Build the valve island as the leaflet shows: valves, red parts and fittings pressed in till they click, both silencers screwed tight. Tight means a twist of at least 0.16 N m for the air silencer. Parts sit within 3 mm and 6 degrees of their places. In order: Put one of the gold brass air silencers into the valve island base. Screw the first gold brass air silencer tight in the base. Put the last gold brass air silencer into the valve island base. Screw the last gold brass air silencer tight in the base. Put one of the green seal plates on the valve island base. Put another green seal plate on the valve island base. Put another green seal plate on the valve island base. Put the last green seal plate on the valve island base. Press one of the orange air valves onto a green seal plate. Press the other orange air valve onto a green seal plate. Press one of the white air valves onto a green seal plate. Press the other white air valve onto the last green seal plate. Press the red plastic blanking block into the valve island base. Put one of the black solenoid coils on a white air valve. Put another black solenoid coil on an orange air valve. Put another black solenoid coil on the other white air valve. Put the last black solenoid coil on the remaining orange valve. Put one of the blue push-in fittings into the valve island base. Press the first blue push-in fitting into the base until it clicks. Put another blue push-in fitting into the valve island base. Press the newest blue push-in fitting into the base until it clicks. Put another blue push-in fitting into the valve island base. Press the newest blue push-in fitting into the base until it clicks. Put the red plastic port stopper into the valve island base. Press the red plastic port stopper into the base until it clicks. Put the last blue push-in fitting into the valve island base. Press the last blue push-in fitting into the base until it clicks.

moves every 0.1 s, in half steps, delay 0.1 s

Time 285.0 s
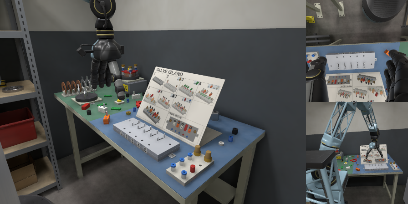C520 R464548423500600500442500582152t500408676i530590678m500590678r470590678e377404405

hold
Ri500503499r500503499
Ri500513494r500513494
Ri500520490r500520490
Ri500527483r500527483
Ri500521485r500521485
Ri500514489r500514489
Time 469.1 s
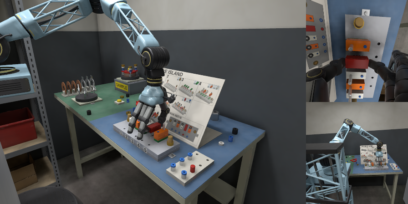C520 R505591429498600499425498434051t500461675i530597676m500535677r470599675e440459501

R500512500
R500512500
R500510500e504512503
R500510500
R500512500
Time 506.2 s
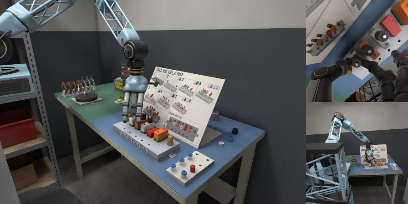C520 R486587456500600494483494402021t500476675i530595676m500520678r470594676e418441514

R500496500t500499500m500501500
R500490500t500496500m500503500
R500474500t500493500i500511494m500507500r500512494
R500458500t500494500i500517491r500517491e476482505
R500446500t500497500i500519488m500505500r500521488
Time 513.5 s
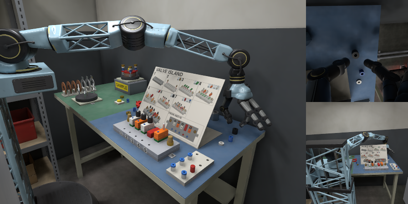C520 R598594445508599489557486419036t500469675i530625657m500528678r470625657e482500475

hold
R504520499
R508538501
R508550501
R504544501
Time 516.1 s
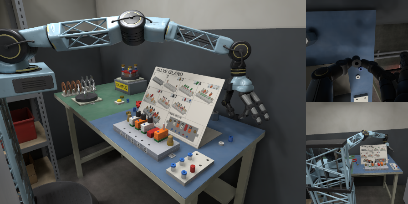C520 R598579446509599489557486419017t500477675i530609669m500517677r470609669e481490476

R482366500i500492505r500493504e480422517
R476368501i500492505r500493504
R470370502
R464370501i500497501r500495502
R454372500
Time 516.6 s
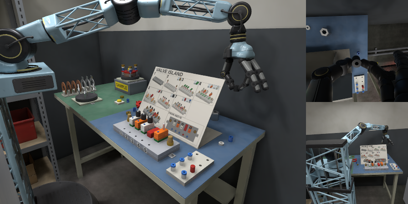C520 R592545446509599489557486419017t500477675i530599675m500517677r470599675e474467481

R444378501i500499500r500497501e454412530
R429386497i500497501r500497501
R415400495
R398424489
R387450484
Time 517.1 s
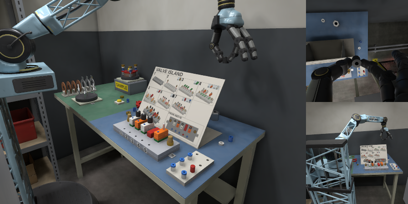C520 R572518445509599489557486419017t500477675i530596676m500517677r470595676e457441490

R382488479e419420541
R382520475e426434536
R385552473e439450526
R393570470e452462516
R403586466e469476510
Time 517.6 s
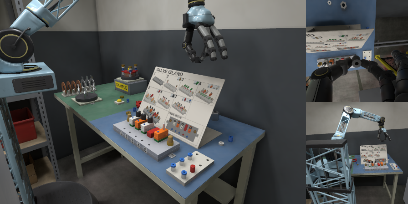C520 R543525438509599489557486419017t500477675i530596676m500517677r470595676e439424497

R413594465e482486504
R423604466e498496498
R429608465e509504491
R437612464e521512487
R443614465e530518482
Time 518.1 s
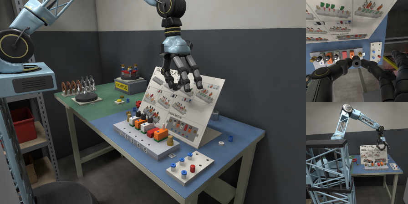C520 R523552429508599489557486419017t500477675i530596676m500517677r470595676e439423496

R454612470e537524477
R464606474e539528475
R478586483e536528479
R487562492e528524486
R496532499
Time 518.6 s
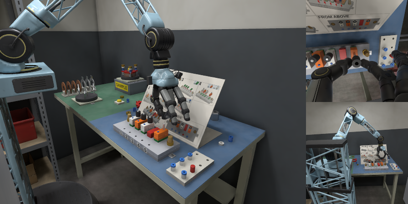C520 R515576423508599489557486419017t500477675i530596676m500517677r470595676e448430490

R498512500
hold
hold
R500500500502500500500
R502502498506500501500
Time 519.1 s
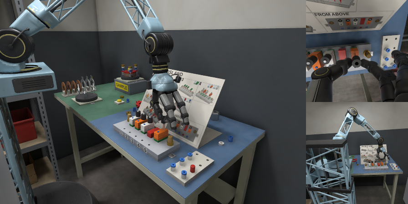C520 R515578423508599489557487419017t500477675i530596676m500517677r470595676e449431490

R502504498508500503500
R502508498
R500512500
R500512502
R500512500
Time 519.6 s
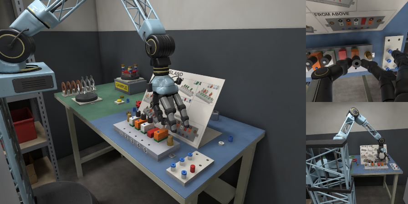C520 R515580423506600493557490419017t500477675i530596676m500517677r470595676e451432487

R500512500t500513495i500499501m500482493
R500512500
R500510500
R500510500
R500512500
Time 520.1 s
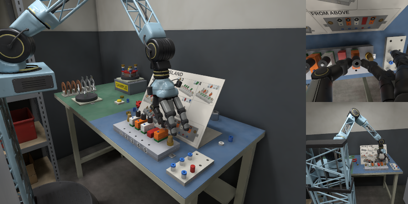C520 R515583423507600493557490419017t500477675i530595677m500517677r470595676e452433486

R500512500
R500512500
R500510500
R500510500
hold
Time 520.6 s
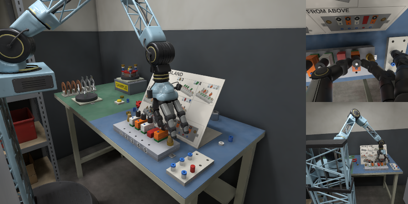C520 R515586423506600493557490419017t500477675i530595677m500517677r470595676e454435485

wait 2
R500500500t500507498m500490497
Rt500501500m500499500
R500500500t500499500m500501500
R500498500
Rt500499500
R500492500m500501500
R500474498t500496500m500504500
R505454493t500492500i500514492m500509500r500514493
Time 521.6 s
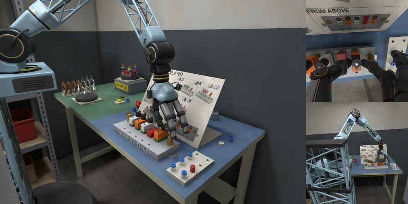C520 R515585423507600493557490419022t500475676i530595677m500520678r470595676e453433486

R524450467502504502500t500493500i500517491m500507500r500517491
R546462437502508504500t500497500i500517490r500517490e523522477
R567494409502510504500i500514490r500516489e553552457
R574524402502512504500t500501500i500511491m500501500r500513490e569574439
R572542402502512502500i500512490r500509493e569582428
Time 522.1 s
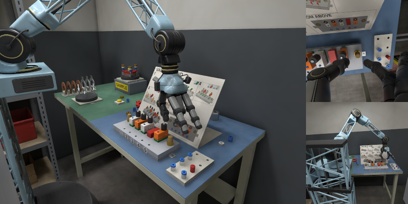C520 R526577409504600494553492415036t500469676i530614666m500527678r470618662e460441477

R563550413502510502500t500501500i500509492e560582434
R543550442502508500500r500503497e544564450
R522548471e528544470
R507530491i500504496
R502512498
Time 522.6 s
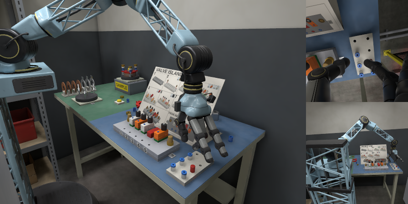C520 R537590393502600496547495412035t500469676i530621660m500528678r470624657e471456467

hold
hold
R500514500t500501500i500503497m500498500
R498526500m500499500
R498534498t500504499i500502498m500494498r500498501
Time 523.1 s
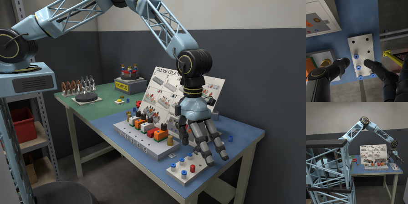C520 R537592393502600495547495412034t500470676i530621660m500527678r470625657e472457466

R500532498t500501500i500504497m500499500r500500501
R500530500
R500528502t500504499i500502498m500494499r500499501
R500518500t500501500i500502498m500500501r500501500
Rt500501500i500501499m500498500
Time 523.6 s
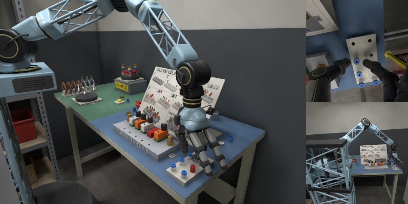C520 R537599393502600495547495412029t500472675i530624658m500524677r470624657e473461465

Rt500506499i500497503m500492498r500496503
Rt500499500i500501500m500501500r500499500
Rt500500501m500501501r500501499
Rt500502501m500499502
R500500502
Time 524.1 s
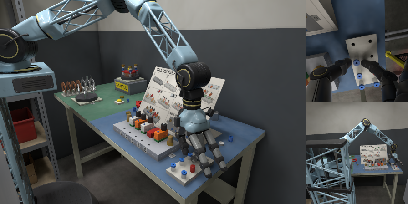C520 R537600393503600495547495412025t500474675i530624658m500522678r470624657e474461464

Rt500505500m500495500
Rt500505500m500494500
Rt500505500m500494500
Rt500505500m500494500
Rt500502499i500500499m500495498r500499501
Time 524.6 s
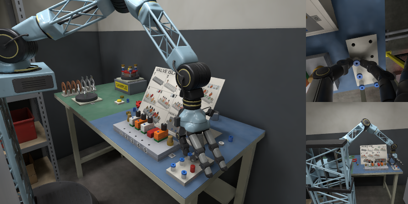C520 R537600393503600495547495412013t500479676i530624658m500516679r470625657e474461464

Rt500506497i500497502m500488494r500494505
Rt500510495i500494505m500482491r500493506
R498494500t500511495i500493505r500492506
R498478500t500511496i500494504m500483493r500492506
R494460501i500496503r500492506
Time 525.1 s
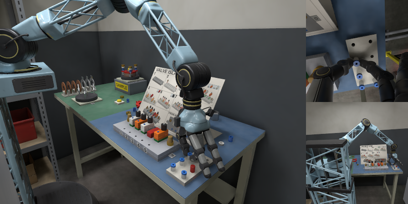C520 R537600393503600495547495412010t500481675i530612668m500514678r470617663e473460465

R472444500r500492505
R446438503t500509497i500501499m500485494r500492505e466438519
R416448519t500506498m500491496r500492505e456426530
R392466540t500507498m500489496r500492505e448422535
R384480555t500508498m500487495r500492505e444424537
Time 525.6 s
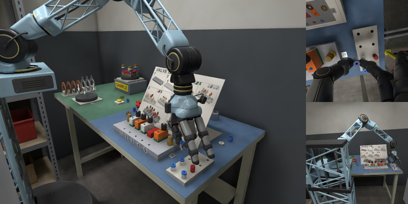C520 R524587395503600495547494412011t500480675i530604673m500514678r470605671e463443470

R385486563t500509497m500485494r500493504e442430538
R390492571t500510496m500483492e443436540
R393494576t500511496m500482492r500498501e442440538
R396496582i500505497e442444538
R398500586e442450538
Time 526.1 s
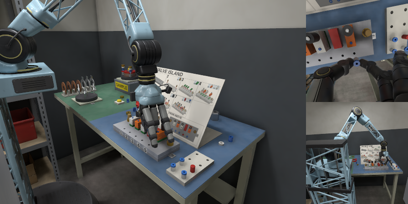C520 R495584413504600495547494412010t500481675i530603673m500514678r470597676e447426479

R405504591
R411506594t500507498m500487495r500499500
R428514594t500506498m500489496
R445524586t500505499m500491497r500499500
R470534562t500505498
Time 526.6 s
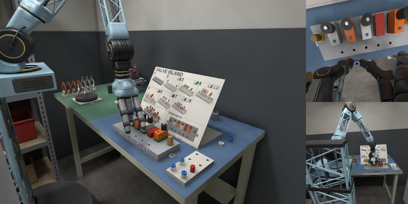C520 R473586436503600495547494412011t500481676i530608671m500515678r470596676e435417487

R491538536
R500526512i500501499
hold
Rm500491497r500501499
Rr500502499
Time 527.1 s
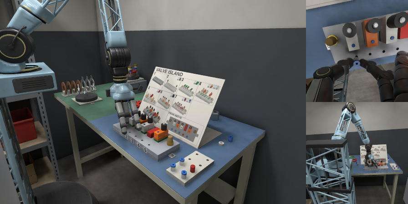C520 R471592443503600495547494412011t500480675i530605672m500515678r470595676e438419487

Ri500505497
hold
R500502500498500498500
R502506500491500495500
R500508500491500495500e500506516
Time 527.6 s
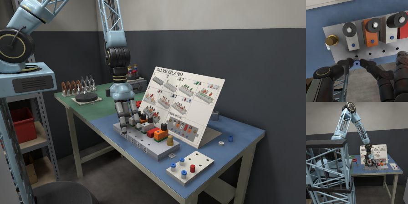C520 R471592443503600494547493412011t500481675i530608670m500515679r470597675e438419487

R500510502m500490496e505506509
R500512502m500491496e508506497
R502512498e509506491
R500512500t500504499e509504491
R500510500e511504489
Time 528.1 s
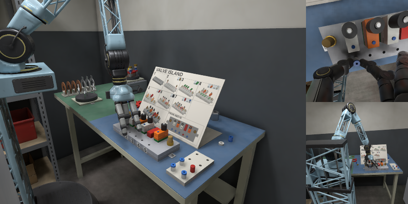C520 R471595443505599491547490412011t500480675i530609670m500515678r470597675e439421487

R500510500e509502491
Re503502496
R500500500t500505498
Rt500506498m500489496r500499500
Ri500499500r500498501
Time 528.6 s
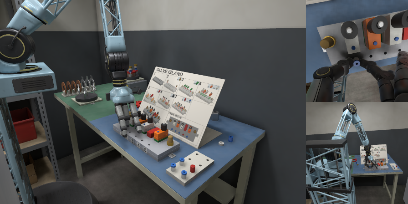C520 R471596443505599491547490412011t500481675i530609670m500515678r470597675e440421486

hold
hold
hold
Rt500505499m500491497r500499500
R500502500t500502500i500503498m500496499
Rt500499500i500501499m500501500r500501500
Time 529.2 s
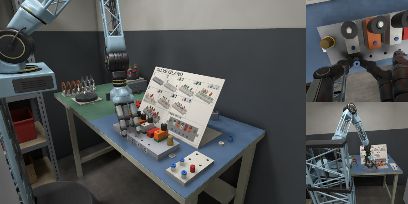C520 R471596443505599491547490412011t500481676i530601674m500515678r470595676e440421486

R500500500498500500500r500501500
R500498500t500498500
R500494502i500505497m500500499
R500484500t500497500i500510494m500503500r500505497
R500474498t500496500m500505500
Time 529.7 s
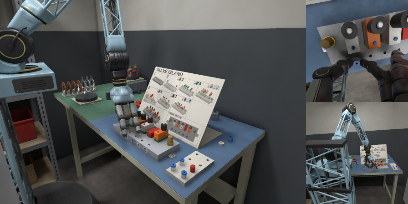C520 R471595443505599490547489412016t500478676i530599676m500517678r470597675e439421488

R501470494t500497500i500510494m500504500r500506497
R507476489t500499500i500512492r500513493
R512486480t500501500i500516488r500518489
R513496474i500511492r500516489
R509504479i500508494r500512491
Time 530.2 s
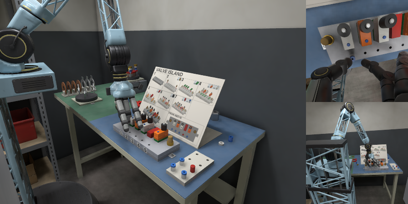C520 R473590439505599490547489412021t500476676i530613667m500521678r470616664e436419489

R505508489i500512490r500508494
R502516498i500509492
R500522500i500508493
R500524500r500502498
R502522498t500497502
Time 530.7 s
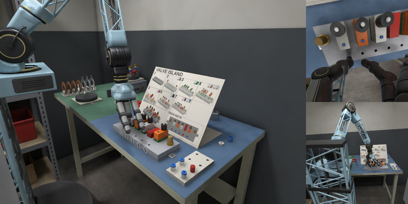C520 R473591438505600491547490412018t500480673i530622659m500521678r470622659e439420487

R503522496t500496503i500502498
Rt500494504r500503497
hold
Rt500493505i500503497
R503518496t500489505m500503500
R503506496t500487506r500504496
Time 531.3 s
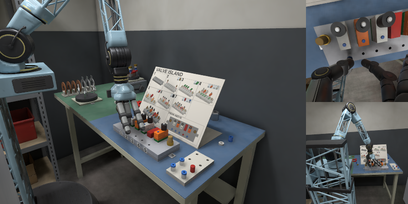C520 R473591439504600492547491412018t500480674i530622660m500521678r470622660e439420487

R503490496t500486506
R503474496t500487505
R507460491498502498500i500504496
R526456466500510498500t500502498r500503497
R549464439500516500500t500506497e515514508
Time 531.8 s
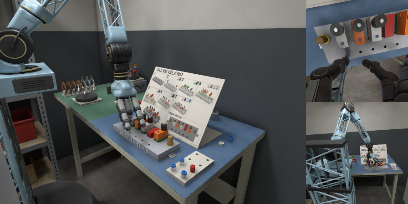C520 R475585436505599491545490412034t500466680i530622659m500524678r470622659e434417490

R566480417502520502500t500507497r500504496e546536498
R575492408502524502500t500504498
R578500401502526500500
R578504399502526500500
R578506401502524500500
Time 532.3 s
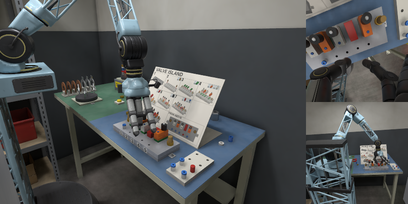C520 R493581414502600492527492404027t500473676i530622659m500524678r470622660e449430485

R578508401502524500500e567566455
R578510403502524498500e565570453
R576514405500524498500e560570446
R571516410500522498500e553568443
R562520419500520500500
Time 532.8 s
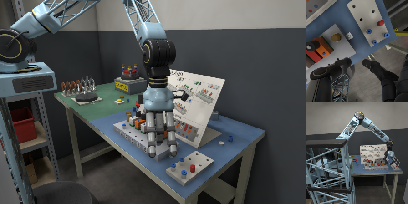C520 R513584389500600494505494400027t500474676i530622659m500524678r470622660e466448472

R543526444500514498500
R526532468500508498500
R511520489
hold
hold
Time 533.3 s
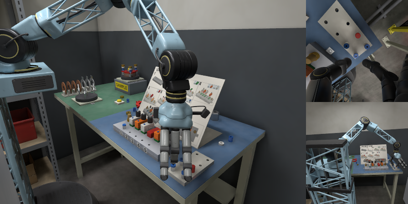C520 R521590378499600494496494400027t500474676i530622659m500524678r470622660e471457465

R498500502500500498500
R500504500
R500520500
R498538502
R498550502
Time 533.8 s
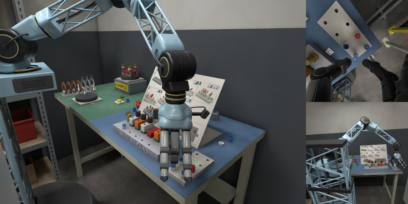C520 R521592379500600494496494400027t500474676i530622659m500524678r470622660e472458464

R500546500
R500528500
hold
hold
hold
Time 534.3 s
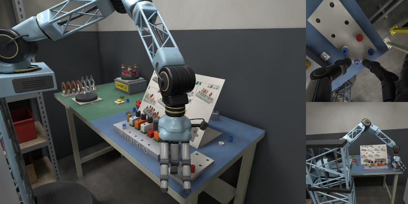C520 R521600379500600494496494400027t500474676i530622659m500524678r470622660e474462463

R500500498t500502500i500503497m500498500r500503497
R500502498502500500500t500505500m500495500
Rt500505500m500495500
Rt500505500i500503497m500495500
Rt500505500m500495500
